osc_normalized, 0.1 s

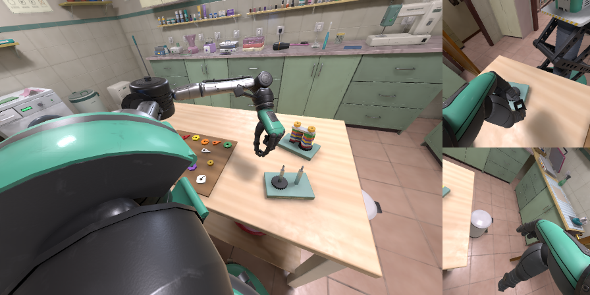R 416 -107 1144, 0 0 -100, 100 0 0, 96, tips 15 -12 123, 21 106 124, 4 106 125, -13 107 122, -28 104 102. L 392 319 927, -34 2 -94, 5 100 0, 9, tips 15 -29 125, 15 -62 126, 7 -44 68, -10 -41 60, -22 -40 54. Base. Head 56 38. Camera 107 72 1291, 35 65 -67, 82 -56 -11

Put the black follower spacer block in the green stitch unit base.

[0.000, 0.000, 0.000, 0.000, 0.000, 0.000, -1.00, 0.000, 0.000, 0.000, 0.000, 0.000, 0.000, 0.000, 0.000, 0.000, 0.000, 0.000, 0.000, 0.000, 0.000, 0.000, 0.059, -0.138, 0.050, -0.004, 0.004, -0.181, 1.00, 0.000, 0.000, 0.000, 0.000, 0.000, 0.000, 0.000, 0.000, 0.000, 0.000, 0.000, 0.000, 0.000, 0.000, 0.000, 0.000, 0.000, 0.000, 0.000, 0.000]
